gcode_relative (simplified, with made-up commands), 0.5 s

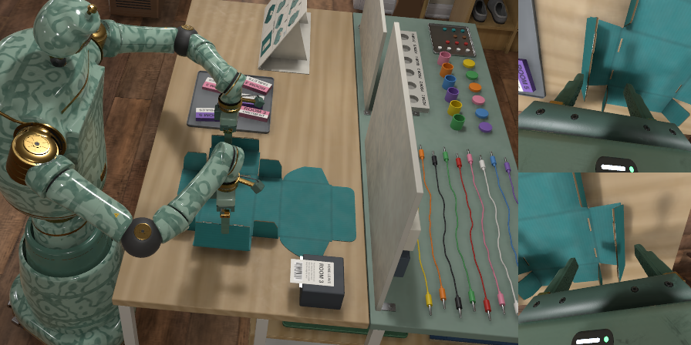R 522 -134 128, 1 0 -100, 9 -100 0, 100. L 503 164 132, 1 -1 -100, 0 -100 1, 71. Base. Camera 611 -1272 1476, 0 70 -72, 100 7 6

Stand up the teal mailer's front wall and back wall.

T1 G91 G1 X55.2 Y21.7 Z9.7 A-0.6 B0.2 C46.3 S100.0
T2 G91 G1 X-95.0 Y-79.1 Z3.7 A0.1 B-4.4 C0.0 S0.1
